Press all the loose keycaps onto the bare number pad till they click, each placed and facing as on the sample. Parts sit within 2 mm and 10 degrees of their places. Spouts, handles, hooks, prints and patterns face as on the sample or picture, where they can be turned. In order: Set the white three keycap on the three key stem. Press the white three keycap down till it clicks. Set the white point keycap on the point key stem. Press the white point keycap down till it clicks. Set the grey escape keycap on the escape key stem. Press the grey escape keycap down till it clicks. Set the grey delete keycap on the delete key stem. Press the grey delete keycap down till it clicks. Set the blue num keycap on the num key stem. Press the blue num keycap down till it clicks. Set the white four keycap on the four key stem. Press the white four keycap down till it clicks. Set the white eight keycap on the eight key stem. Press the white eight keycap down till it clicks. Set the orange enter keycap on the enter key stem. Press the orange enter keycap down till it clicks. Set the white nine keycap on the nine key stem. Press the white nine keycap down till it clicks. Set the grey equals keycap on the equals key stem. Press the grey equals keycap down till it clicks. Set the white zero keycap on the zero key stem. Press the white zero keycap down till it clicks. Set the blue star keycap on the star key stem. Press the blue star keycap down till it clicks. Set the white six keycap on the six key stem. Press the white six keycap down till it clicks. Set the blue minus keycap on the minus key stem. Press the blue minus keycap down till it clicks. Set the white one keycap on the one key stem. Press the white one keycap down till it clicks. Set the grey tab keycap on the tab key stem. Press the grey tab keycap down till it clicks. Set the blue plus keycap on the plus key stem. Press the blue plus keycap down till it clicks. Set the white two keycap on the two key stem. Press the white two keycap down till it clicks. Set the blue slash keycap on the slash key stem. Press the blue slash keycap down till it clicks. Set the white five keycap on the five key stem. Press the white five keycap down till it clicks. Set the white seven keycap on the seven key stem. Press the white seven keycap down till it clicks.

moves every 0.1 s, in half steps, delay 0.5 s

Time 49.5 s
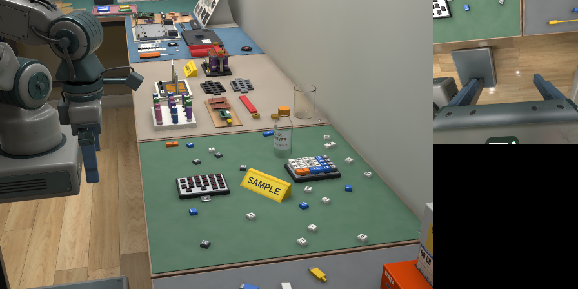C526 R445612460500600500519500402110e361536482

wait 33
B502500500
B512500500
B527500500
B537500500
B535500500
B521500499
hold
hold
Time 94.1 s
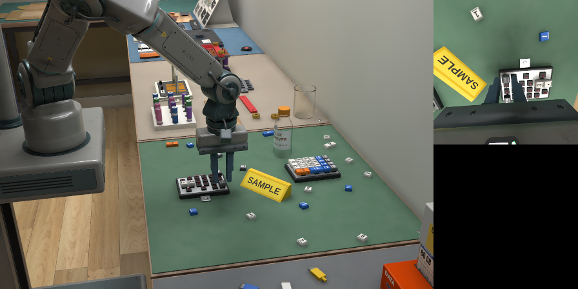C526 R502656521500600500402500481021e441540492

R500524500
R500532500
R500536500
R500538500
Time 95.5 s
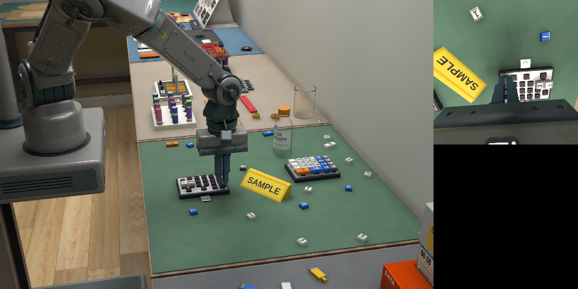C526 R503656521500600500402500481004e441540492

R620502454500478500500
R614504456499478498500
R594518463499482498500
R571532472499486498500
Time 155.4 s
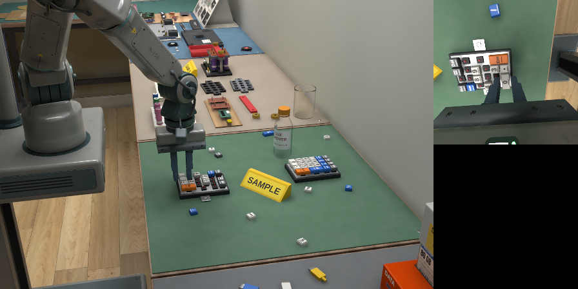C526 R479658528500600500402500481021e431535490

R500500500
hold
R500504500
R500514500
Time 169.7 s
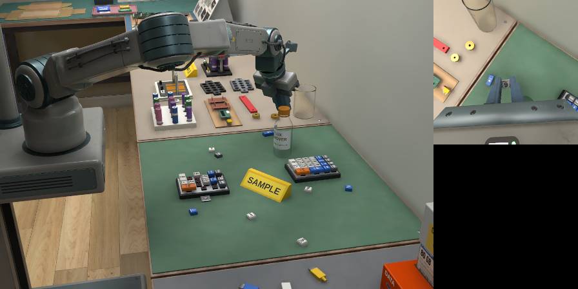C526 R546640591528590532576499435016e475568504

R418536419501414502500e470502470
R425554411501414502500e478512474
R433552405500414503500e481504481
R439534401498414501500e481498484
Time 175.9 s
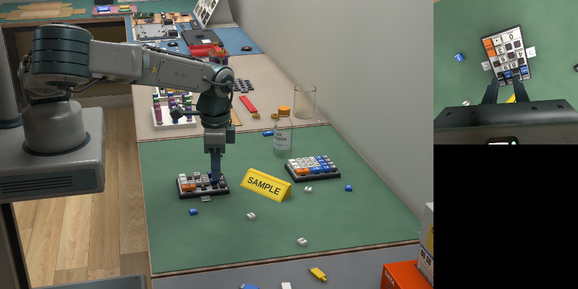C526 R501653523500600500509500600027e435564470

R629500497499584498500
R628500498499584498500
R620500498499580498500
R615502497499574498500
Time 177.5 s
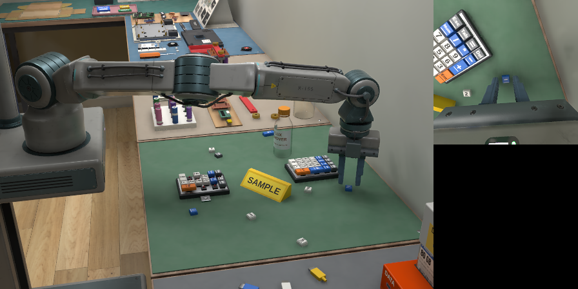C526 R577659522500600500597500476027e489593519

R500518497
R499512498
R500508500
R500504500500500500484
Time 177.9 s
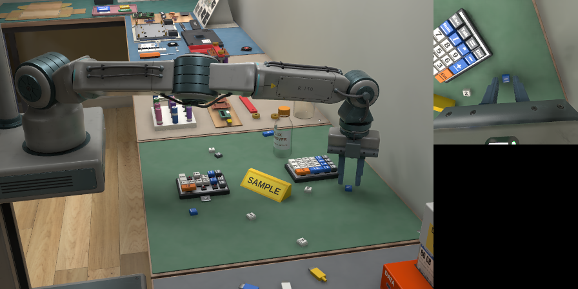C526 R576659521500600500597500476027e488593519

hold
hold
hold
hold
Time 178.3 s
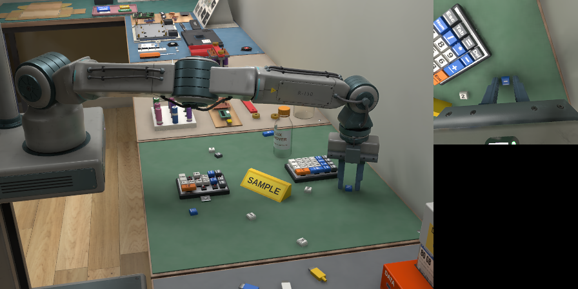C526 R576662521500600500597500477027e489594519

R500492500500500500495
R500480500
R490468500500504500500
R477462499500510500500
R454466499500520500500
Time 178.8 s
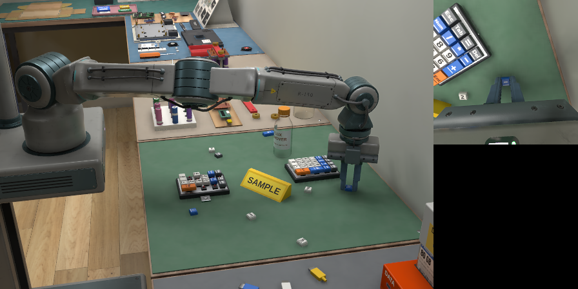C526 R577663521500600500597500477016e489595519

R430474499501530502500
R403484497501540502500
R382492498501548502500
R367496498501554502500
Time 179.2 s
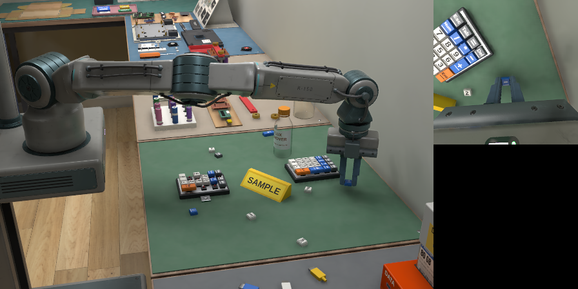C526 R576659521500600500597500476016e488592517

R363498499501558502500
R363500499501560502500
R363500499501560502500e413414477
R366500500501558502500
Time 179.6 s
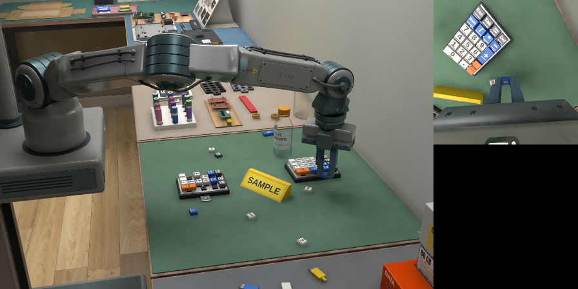C526 R559653521500600499588499453016e477578502

R369498497501556502500
R387502499501548502500
R410508499500540500500
R441512501500528500500
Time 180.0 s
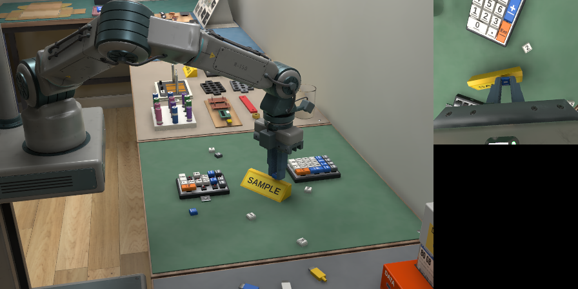C526 R530653520500600500561499421016e459560489

R467510499501514502500
R487506499501506502500
R496502501
hold
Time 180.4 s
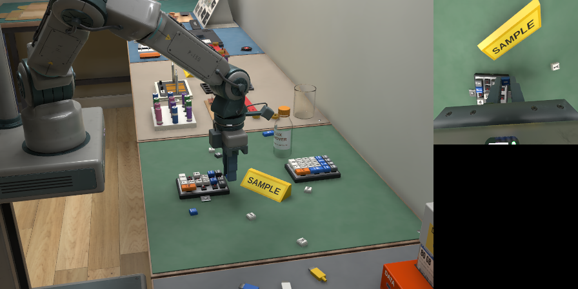C526 R505653520500600500527500404016e442544488

hold
hold
R500500500500498500500
R499502498
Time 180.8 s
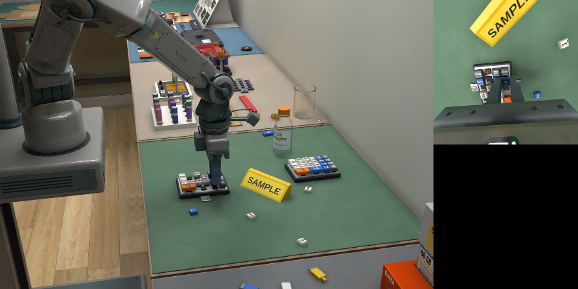C526 R498655520500600500517500401016e438540489

R499506498500498500500
R500508500
R500506500
R500502500
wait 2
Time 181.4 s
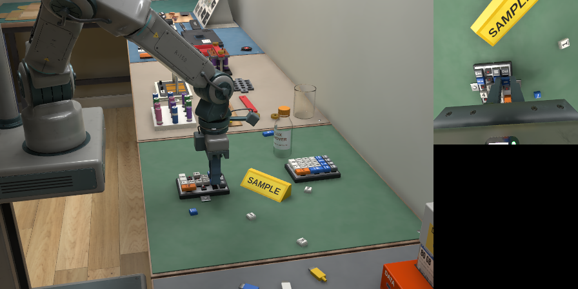C526 R498655520500600500518500402016e438540489

R500500500500500500510
R500500500500500500505
hold
hold
hold
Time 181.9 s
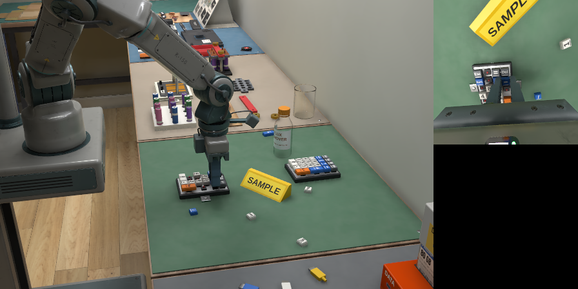C526 R498656520500600500518500402016e439540489

hold
R500496500
R500492500500500500486
R500492500
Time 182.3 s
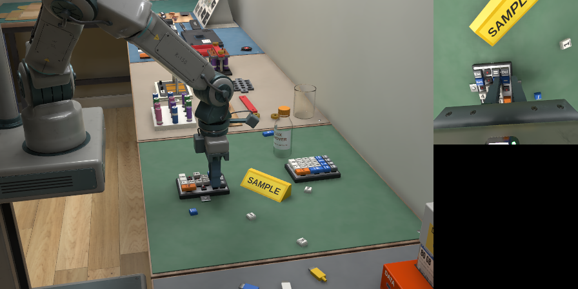C526 R498656520500600500518500402021e439540489

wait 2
R500502500
R500510500
R500518500
R500526500
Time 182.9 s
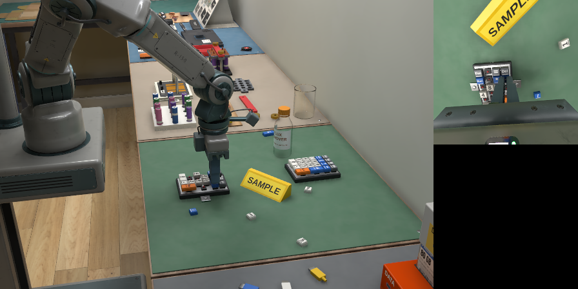C526 R498655520500600500518500402004e438540489

R500536500
R500538500
hold
hold
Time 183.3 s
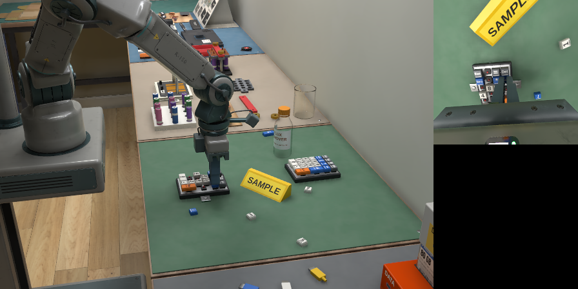C526 R498656520500600500518500402004e438540489

R500510500
R500486497
R506478491500496500500
R513480481499492498523
R530492460500484500500
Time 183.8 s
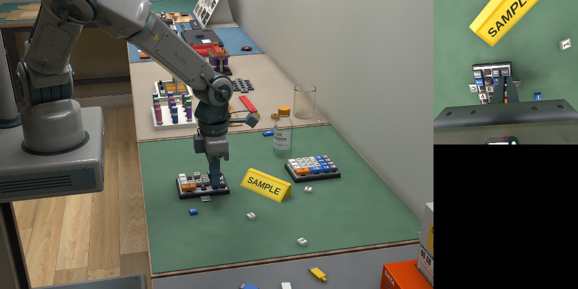C526 R498657520501600500519500402004e439541489

R545496440500478500500
R559498422500472500500e508542467
R565502413500466500500e514550465
R559518422500470500500
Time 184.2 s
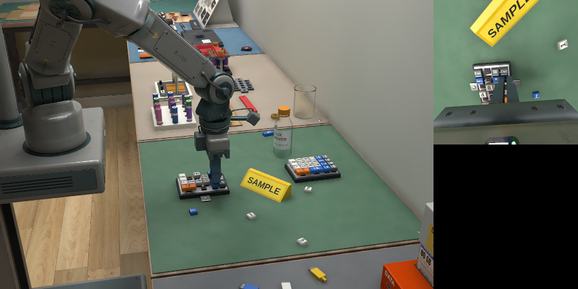C526 R498654519500600500519500402004e437540489

R545532440499478498500
R527532465499486498500
R513522483499492498500
R504510492
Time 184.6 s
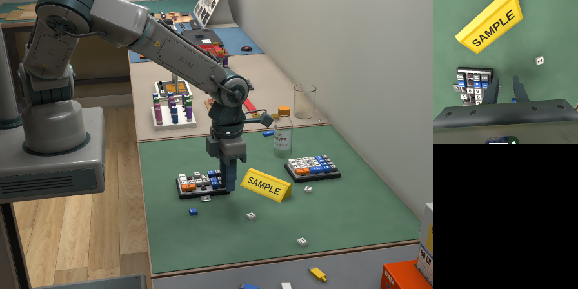C526 R507653507500600500534500406027e437546483

hold
hold
hold
R500510500
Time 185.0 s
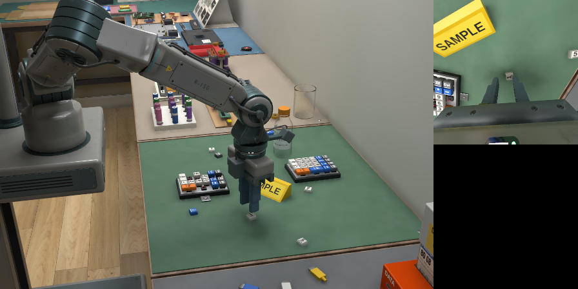C526 R517658494500600500550500413027e441557477

R500518497
R500518497
R499512498
hold
R500502500500498500484
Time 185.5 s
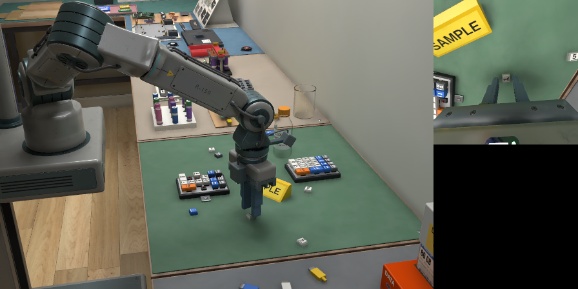C526 R518659493500600500551500414027e442558477

hold
hold
hold
R500498500
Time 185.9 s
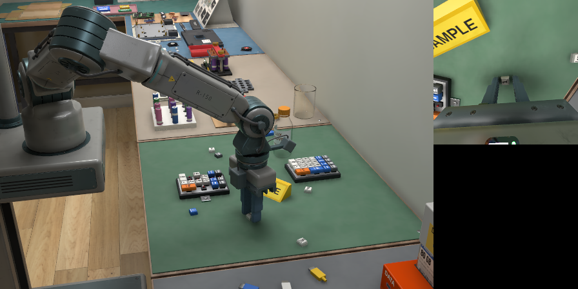C526 R518662493500600500551500414027e443560476

R500490500
R498478501500502500500
R495468506500508500500
R491462512500516500500
R481468521500532500500
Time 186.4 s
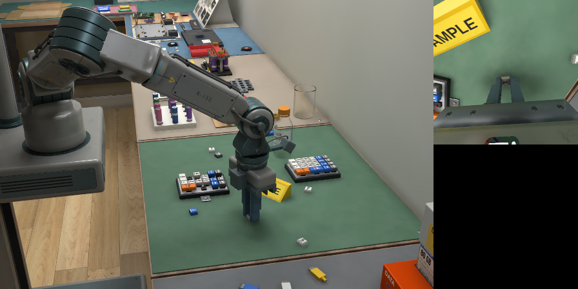C526 R518662493500600500552500414016e443560476

R469478533501548502500
R458488544501562502500
R454494552500574500500
R449496555500580500500e494438552
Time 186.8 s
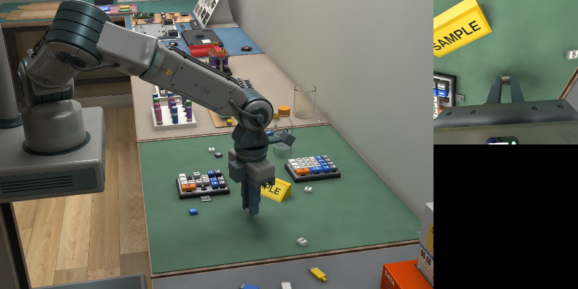C526 R517657493501600500548500412016e441557477

R449498555500582500500e494440556
R449498555500582500500e494446556
R449500555501582502500e493458545
R449500555501582502500e491464539
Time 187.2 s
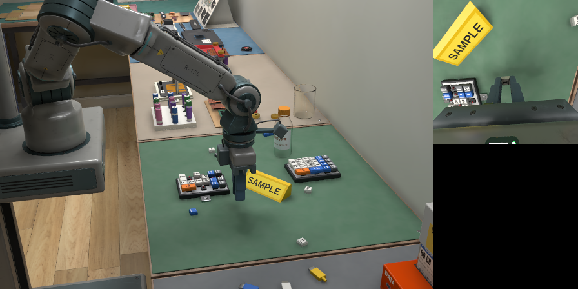C526 R510653501500600500512500401016e438549481

R450500554500582500500e491468534
R450498554500580500500e491470539
R454500552500576500500e493474538
R461506541500562500500e497484527
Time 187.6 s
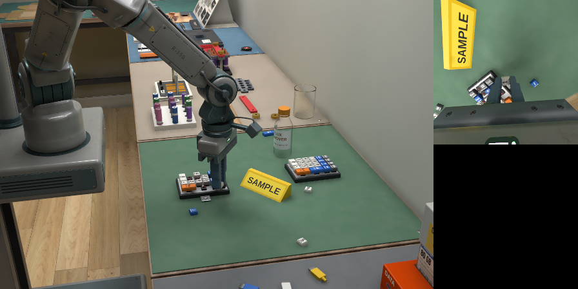C526 R499653513501600500454500411016e437536493

R471510531501548502500e504490519
R481510519501530502500e507496510
R491508512500516500500e506502501
hold
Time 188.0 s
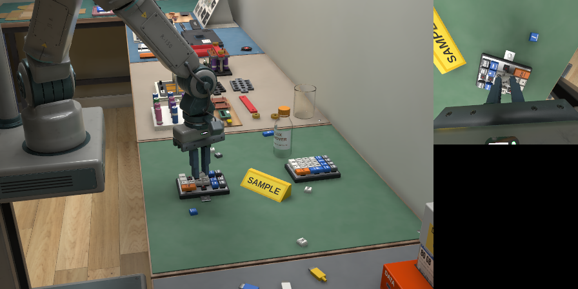C526 R488653524500600500412500452016e435528501

hold
hold
R500502500
R500504500500498500500
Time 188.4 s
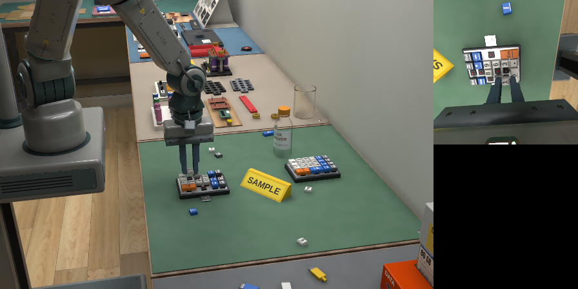C526 R483655530500600500402500481016e435526506

R498506501
R500508500e504510489
R500506500
hold
hold
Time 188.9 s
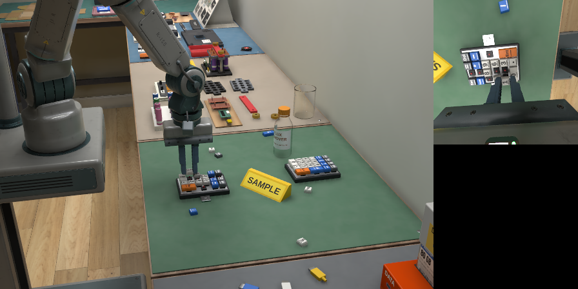C526 R483655531500600500401500483016e436526506

R500498500
hold
hold
R501502502
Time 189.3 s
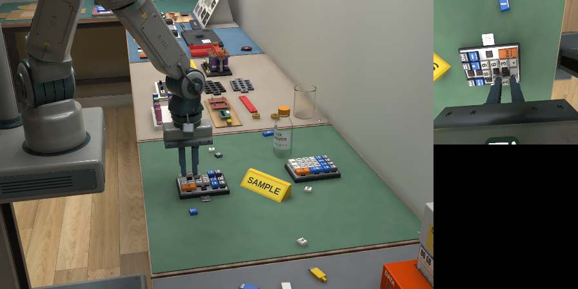C526 R483657531500600500402500482016e436527504

hold
hold
hold
R500500500500500500510
